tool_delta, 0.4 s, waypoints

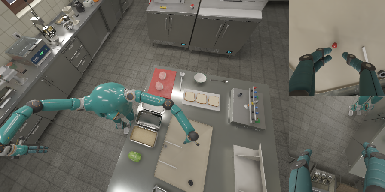R -847 813 43, 0 100 0, 99 0 16, 126, tips 0 -75 146, 12 74 147, -12 74 147. L 258 1201 155, 3 100 3, -75 4 -66, 27, tips 0 22 145, 12 -21 147, -12 -21 147. Base. Camera 1257, -10 88 46, 99 12 0

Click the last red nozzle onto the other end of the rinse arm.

R501499500500500500500 L510495504501500500501t500500500i500500500m500499500 B500500500
